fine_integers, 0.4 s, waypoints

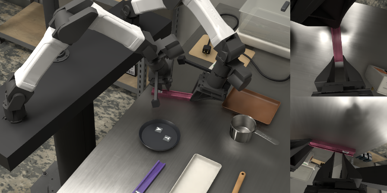R 343 112 28, -5 55 -83, -91 -37 -19, 23. L 433 153 13, -23 -11 -97, -40 91 0, 25. Camera 964 -940 1150, -40 60 -69, 82 58 3
34262,11220,2803,-22233,14105,4865,2263,43254,15269,1342,5968,-28288,818,2511

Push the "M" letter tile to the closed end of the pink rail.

35811,11456,2850,-21375,12777,2500,1564,43261,15268,1340,5993,-28284,831,2087
